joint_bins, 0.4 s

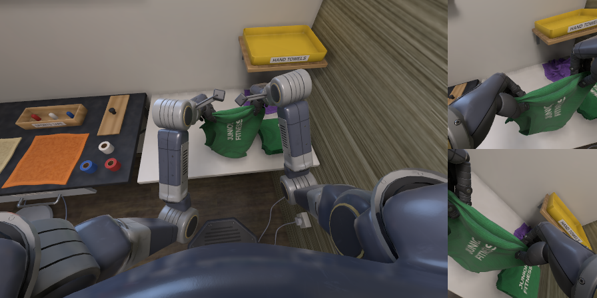R joints 14 32 -23 114 7 -102 7, 503 -166 1096, 8 -5 -100, 99 11 7, 2, tips 16 35 126, 22 53 126, 2 51 127, -13 48 122, -28 49 110. L joints -46 28 24 112 -10 -89 29, 487 -12 1096, 11 -42 -90, -99 -10 -7, 2, tips 14 -35 125, 21 -52 126, 1 -52 126, -13 -47 121, -27 -49 109. Torso joints 692. Base. Head -6 60. Camera 100 -8 1536, 49 -5 -87, -11 -99 0

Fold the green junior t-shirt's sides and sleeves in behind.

108 139 121 111 111 136 155 0 128 128 128 128 128 128 128 128 128 128 128 128 128 128 128 153 136 138 118 153 132 93 0 128 128 128 128 128 128 128 128 128 128 128 128 128 128 128 128 128 128 128 128 128
